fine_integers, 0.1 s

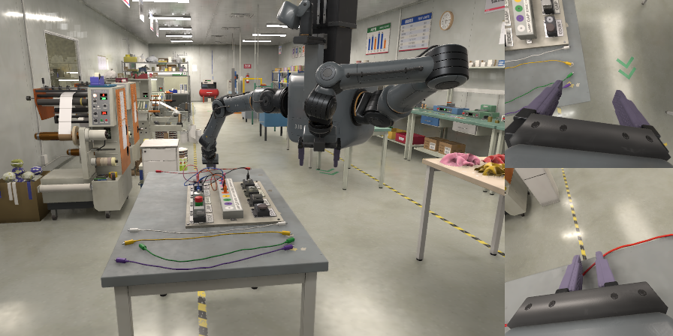R -154 -927 845, -51 -54 -67, -73 69 0, 27. L 307 182 1141, -41 -28 -87, -57 82 0, 94. Base. Camera 1272 855 1408, -69 -69 -24, -71 71 1
-15405,-92708,84495,9298,-21475,4073,2705,30722,18199,114073,7921,-25129,2096,9400,0,0,0

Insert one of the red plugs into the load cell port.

-15350,-92678,83832,9298,-21473,4094,2705,30724,18193,114076,7921,-25128,2098,9400,-3,-4,-4
